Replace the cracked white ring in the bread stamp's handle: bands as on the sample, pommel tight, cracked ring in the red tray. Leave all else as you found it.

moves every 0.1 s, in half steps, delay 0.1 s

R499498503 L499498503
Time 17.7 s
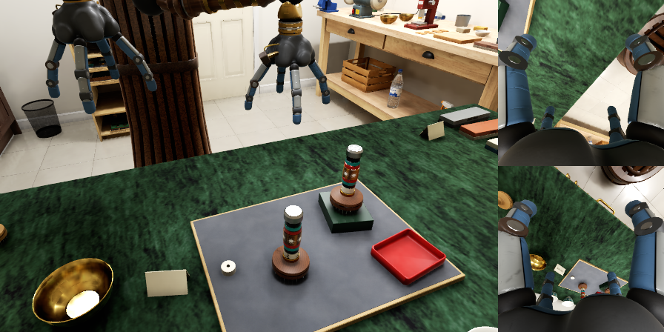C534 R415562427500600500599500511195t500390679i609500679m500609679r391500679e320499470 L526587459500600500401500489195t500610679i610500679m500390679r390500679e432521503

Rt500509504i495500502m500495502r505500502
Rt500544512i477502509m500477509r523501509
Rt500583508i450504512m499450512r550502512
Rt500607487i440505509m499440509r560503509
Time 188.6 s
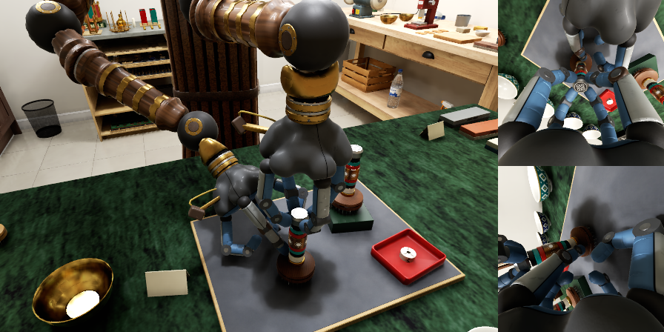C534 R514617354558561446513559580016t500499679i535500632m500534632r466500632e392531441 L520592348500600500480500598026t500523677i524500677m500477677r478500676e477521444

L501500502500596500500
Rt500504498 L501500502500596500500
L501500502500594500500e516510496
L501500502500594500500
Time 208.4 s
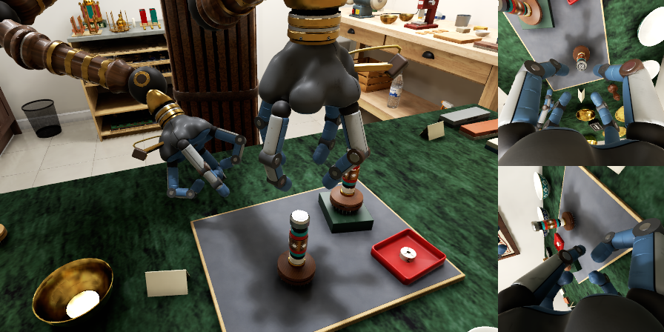C534 R485602381557562446513558580015t500500679i535500632m500534632r466500632e351528453 L520567347500600500573500432069t500545679i544500679m500456679r455500679e482521442

done
